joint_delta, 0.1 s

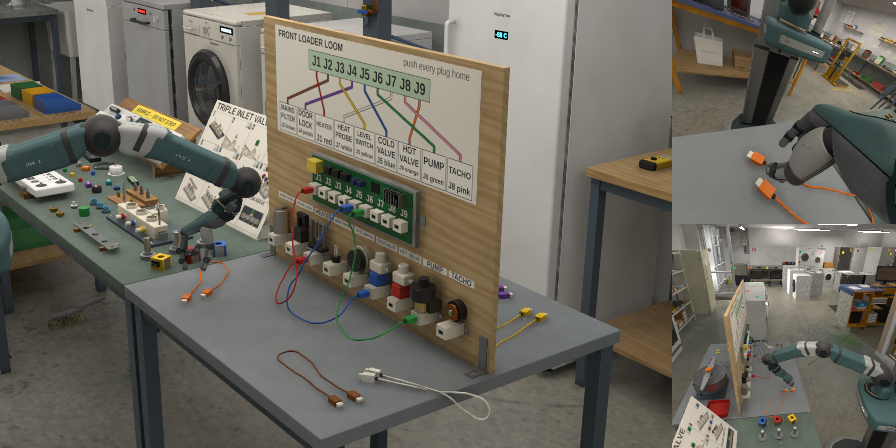R joints 8 65 54 102 -150, 567 -103 84, -17 -28 -94, -85 53 0, 18, tips 15 24 124, 15 70 126, 6 44 75. Torso joints 668. Base. Camera 102 -2391 995, 32 89 -33, 94 -34 -1

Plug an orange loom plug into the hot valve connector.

R511489579426476499t500501500i500500500m500500500 B500500500
